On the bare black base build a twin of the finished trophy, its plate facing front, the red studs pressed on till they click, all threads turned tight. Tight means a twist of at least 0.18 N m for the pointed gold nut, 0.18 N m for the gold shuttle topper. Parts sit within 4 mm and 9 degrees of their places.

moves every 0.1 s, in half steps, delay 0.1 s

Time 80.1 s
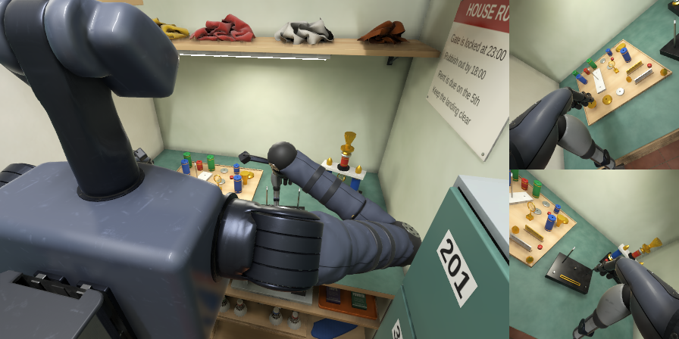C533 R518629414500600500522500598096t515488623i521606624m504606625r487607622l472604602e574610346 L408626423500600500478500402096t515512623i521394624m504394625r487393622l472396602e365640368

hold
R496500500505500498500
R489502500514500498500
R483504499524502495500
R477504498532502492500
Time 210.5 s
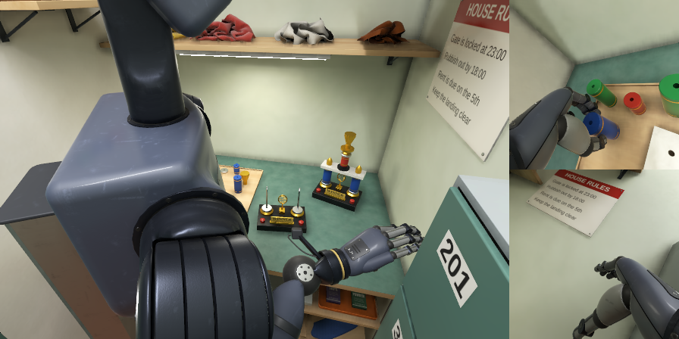C533 R573615346581553523551415514096t515488623i521606624m504606625r487607622l472604602e483635264 L405680539500600500547500412032t515479625i524432626m506431626r490460566l478460559e417608440

Lt501483496i499506498m500507497r500500497l500500498
Lt502480495i499508498m500509497l501500497
L500498500t501486497i499507498m500507498r500500497
L500492500r500500497l501499498
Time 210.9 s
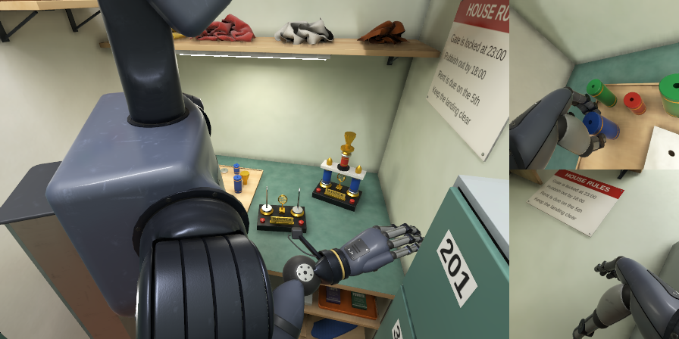C533 R573615346581553523551415514096t515488623i521606624m504606625r487607622l472604602e483635264 L405680539500600500547500412030t515476624i524432625m506431625r490460563l479460556e417608440

L500482500r500500497l500500498
L500470500r500500497l500500498
L500460500
L500460500r500499497l500499498
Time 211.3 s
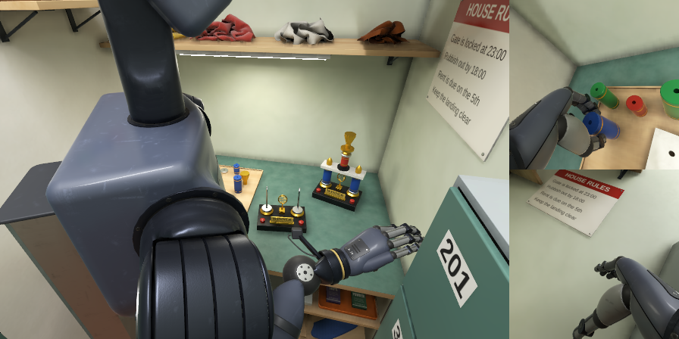C533 R573615346581553523551415514096t515488623i521606624m504606625r487607622l472604602e483635265 L405674539500600500548500412030t515477624i524432625m506431625r491460559l479460554e415607439

L500464500
L500476500
L500488500t502486497r499499499l500499498
hold
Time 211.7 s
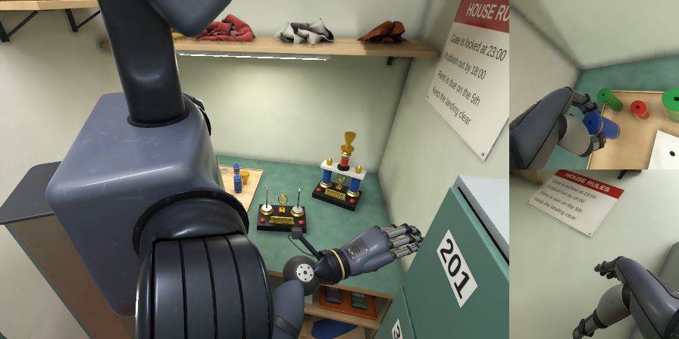C533 R573615346581553523551415514096t515488623i521606624m504606625r487607622l472604602e483635265 L405669539500600500548500412030t515477624i524432625m506431625r490459557l478459552e412606438

hold
Lr500498499
hold
L501494498
L507476494500502500500
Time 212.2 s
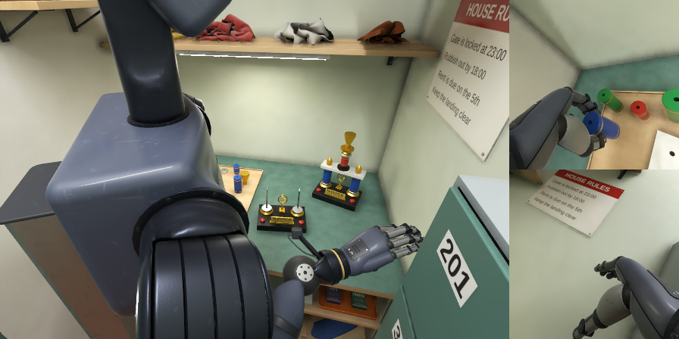C533 R573615346581553523551415514096t515488623i521606624m504606625r487607622l472604602e483635265 L405668539500600500547500412030t515477624i524432625m506431625r490457556l478458551e412606438

L516458489500506500500e474492484
L542456475500514500500
L569464458500522500500t501485496
L586474449500526500500t501484496i499508498m499508497
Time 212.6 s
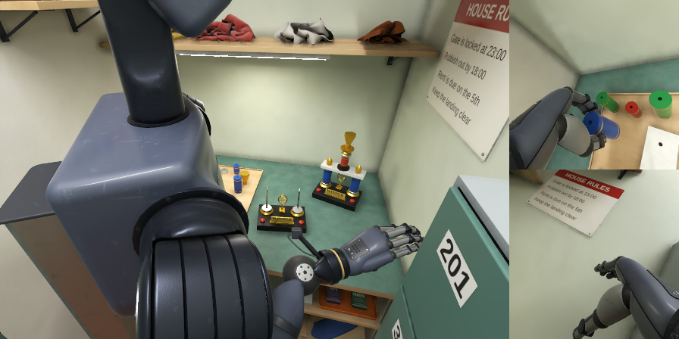C533 R573615346581553523551415514096t515488623i521606624m504606625r487607622l472604602e483635265 L414660534500600500539500408030t515476624i524432625m506431625r490457556l478458551e407607432

L592480447500526500500t501482495i499509498m499509497
L592484447498528499500t501480495i499510498m500510497
L592486447498528499500
L592486447498528499500
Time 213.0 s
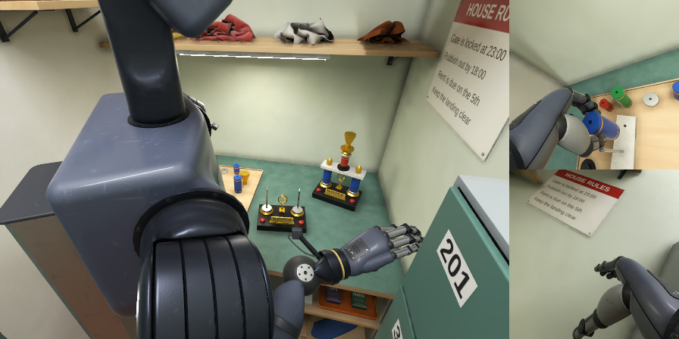C533 R574615346581553523551415514096t515488623i521606624m504606625r487607622l472604602e483635265 L433656523499600500519501402029t515476624i524432625m506431625r490457556l478458551e404610425

L592484447500528500500m499510496e493502486
L592484447500528500500e493500490
L592484447498528499500e500502496
L592486447498528499500e504502502
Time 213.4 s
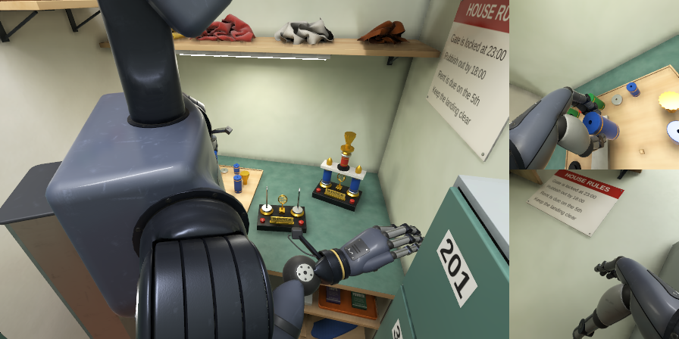C533 R573615346581553523551415514096t515488623i521606624m504606625r487607622l472604602e483635265 L453652511499600501499501400029t515476624i524432625m506432625r490457556l478458551e404611422

L592484447498528499500
L591484449500528500500t502482495i498509497m500508497
L591484449500528500500t502480494i498510497m500510496
L592484447498526499500t502482496i499509498m500508497
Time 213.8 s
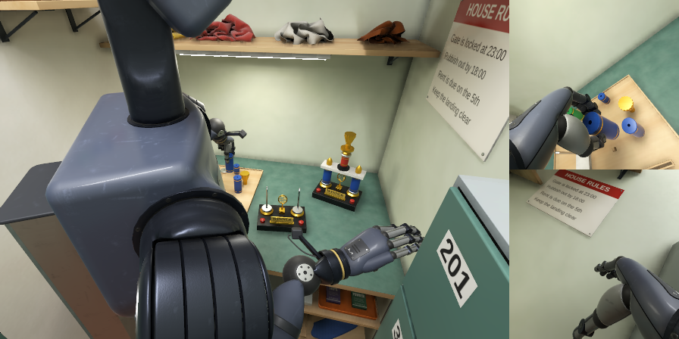C533 R573615346581553523551415514096t515488623i521606624m504606625r487607622l472604602e483635265 L473649500499600501478501403029t515476624i524432625m506432625r490457556l478458551e406611424

L592484447498526499500t502484496i499507498
L591482449500528500500t502482495i499509498e522498529
L589482448500528500500t501484496i499508498m500507498e525496533
L589484448498528499500t501482495m500508497e532500536
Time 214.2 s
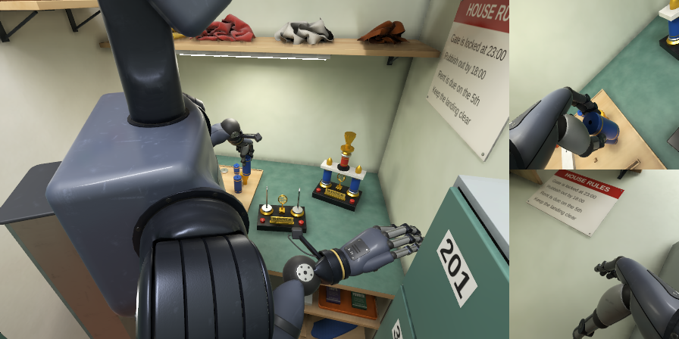C533 R573615346581553523551415514096t515488623i521606624m504606625r487607622l472604602e483635264 L493645488498600501458501409029t515476624i524432625m506432625r490457556l478458551e411611431

L591484449498528499500t501484496e540502538
L591482449500528500500t502482496i498509498e546502538
L592484447501526498500t502480495i498510498m500510497e551500538
L590484446499526497500t501483496i499508498m500508497e556502536
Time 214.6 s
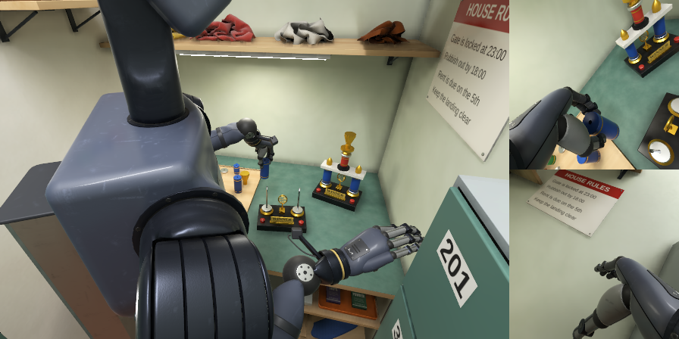C533 R573615346581553523551415514096t515488623i521606624m504606625r487607622l472604602e483635265 L513642477499600502441501419029t515476624i524432625m506432625r490457556l478458551e421612439

L589482448498528499500t502481495i499510497m500509497
L588484450500528500500t502480495
L582484453500526500500
L563488462500520500500
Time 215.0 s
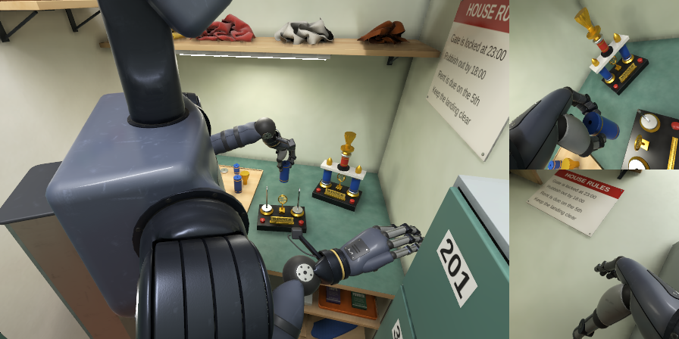C533 R574615346581553523551415514096t515488623i521606624m504606625r487607622l472604602e483635265 L532639466499600502426500433029t515476624i524432625m506432625r490457556l478458551e436612446

L542492475498512499500
L523496484499506497500t501483496i499508498m500508497
L510498491499504497500t501487497i499507499m500507498
L503498497
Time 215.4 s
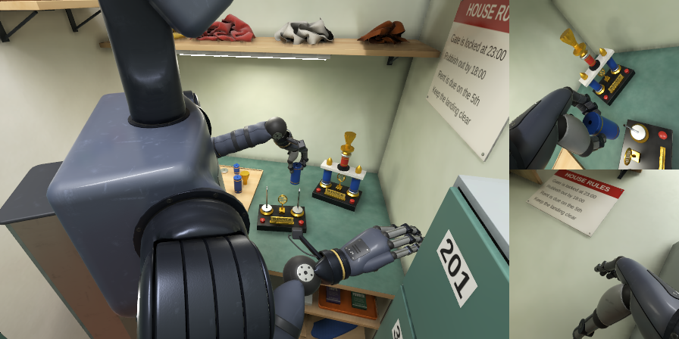C533 R574615346581553523552415514096t515488623i521606624m504606625r487607622l472604602e483635265 L538638462499600502421500438029t515476624i524432625m506431625r490457556l478458551e441613447

Lt501486497i499507498
hold
hold
L511504485
